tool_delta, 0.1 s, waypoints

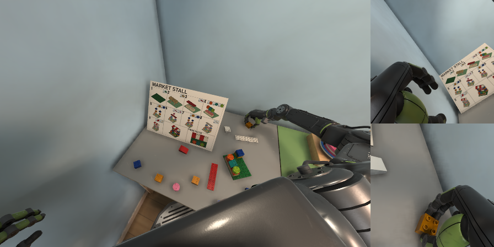R 413 616 500, -1 100 0, -47 -1 88, 26, tips 15 25 124, 24 66 126, 6 67 125, -10 40 65, -21 39 59. L -344 366 -5, 33 64 69, -29 77 -57, 42, tips 15 -18 124, 24 -76 126, 6 -75 125, -10 -40 66, -21 -39 59. Base. Head -19 51. Camera 637, 0 77 63, 100 0 0

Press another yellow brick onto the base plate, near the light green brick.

R501500488500501500485t504538483i497479493m499482492r500500497l501500497 L500501499499500499500t500501500i500499500m500500500r500500500l500500499 B500500500 E502500
